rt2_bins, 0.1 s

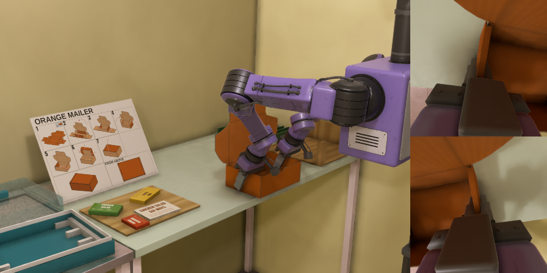R 535 -146 859, 46 -4 -89, -2 -100 3, 14. L 537 75 844, 43 -2 -90, -4 -100 0, 14. Base. Camera -596 1466 1554, 65 -70 -29, -73 -69 1

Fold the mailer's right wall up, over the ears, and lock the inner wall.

0 128 128 128 128 128 128 178 128 128 128 128 128 128 232 128 128 128
